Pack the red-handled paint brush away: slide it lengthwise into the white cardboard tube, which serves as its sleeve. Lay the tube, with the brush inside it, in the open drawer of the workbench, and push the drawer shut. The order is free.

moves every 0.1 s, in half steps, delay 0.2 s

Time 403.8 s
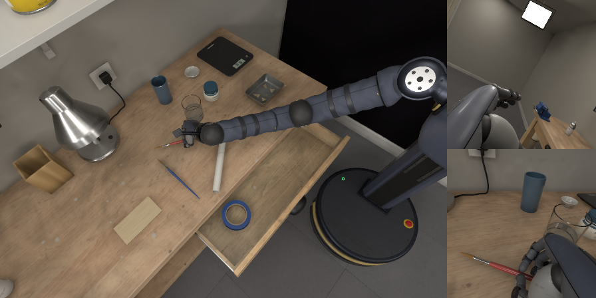C561 R447709375454588489475499597000t518535606i519554608m507544568r490541560l479540554e552681382 L593635229407524528535529589096t515512623i521394624m504394625r487393622l472396602e694697245

R553478523498476500500
R574486533498470500500i501497499
R586492538500466500500t500504498i501496498m500500499r499501499l500500499
R587494542500462500500m500501498r499501498
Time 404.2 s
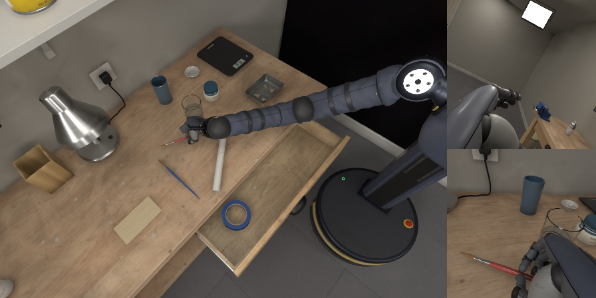C561 R455706379456588482463500593000t518535606i519554608m507544567r490541560l479541554e560688396 L593636229407524528535529589096t515512623i521394624m504394625r487393622l472396602e694697245

R578496546498460499500t500505497i500495497m500500497r500501498l500501498
R566498549498460499500i501494497m500500497r500501497e577508582
R551500553500462500500t500506497m500501498l500501498e570500571
R539502556500462500500e562496558
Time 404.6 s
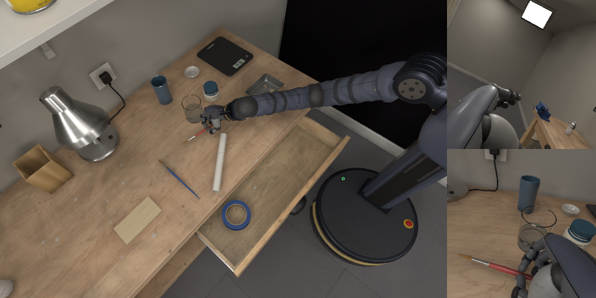C561 R473704387463588470439501579000t518535606i519553608m507544565r490542558l478541553e577692416 L593635229407523528535529589096t515512623i521394624m504394625r487393622l472396602e694697245

R533502558500462500500m500501499e556492550
R533502558498462500500t500505498i500495497
R531502558498462500500i500496497
R531502558500462500500t500503499i500497498m500499501r500500501l501500501
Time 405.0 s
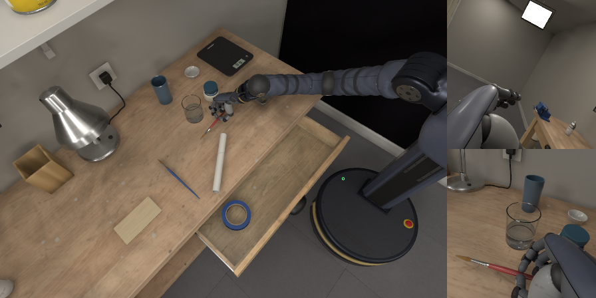C561 R481705399472588461419500559000t518535606i519553608m507545563r490543556l478542551e589691427 L593635229407524528535529589096t515512623i521394624m504394625r487393622l472396602e694697245

R530502554500464500500m500499502l501499502
R526506547500466500500m500499503r500499502
R516520531500474500500
R508536516500482500500m500500502
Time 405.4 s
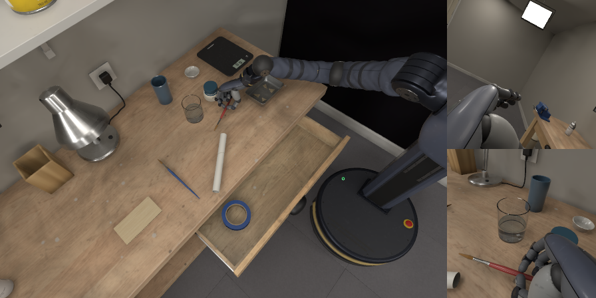C561 R488705411483588455406500535000t518535607i519553608m507544564r490543557l479541552e596687434 L593635229407524528535529589096t515512623i521394624m504394625r487393622l472396602e694697245

R503534505500490500500
R500522500
R500510500500498500500
hold
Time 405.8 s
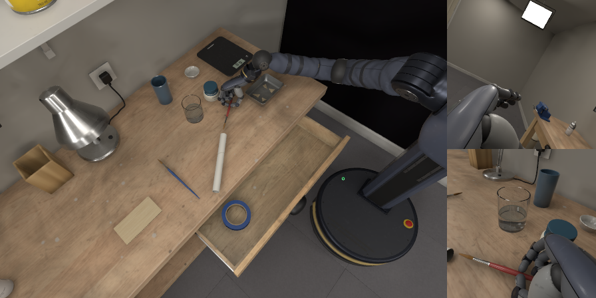C561 R490711414489587453403500524000t518535607i519553608m507544566r490542558l479541553e598688434 L593636229407524528535529589096t515512623i521394624m504394625r487393622l472396602e694697245

R500500500
hold
R501500498
R503502487498502500500
R504506474498504500500
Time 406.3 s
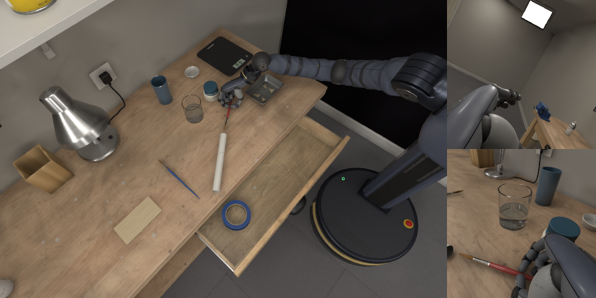C561 R490712414489587453403500523000t518535607i519553608m507544566r490542558l479541553e597688434 L593635229407524528535529589096t515512623i521394624m504394625r487393622l472396602e694697245

R497504464
R489500457500498500500
R486500452500494500500
R483502449500490500500
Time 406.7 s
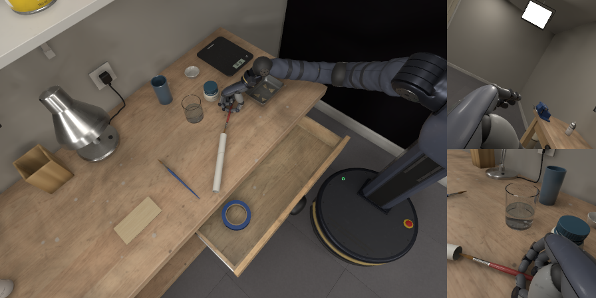C561 R490713408488587452403500525000t518535607i519553608m507544566r490542558l479541553e598690432 L593635229407524528535529589096t515512623i521394624m504394625r487393622l472396602e694697245

R480502439500488500500
R481502433500488500500e469494491
R486504436500492500500
R490504445500494500500
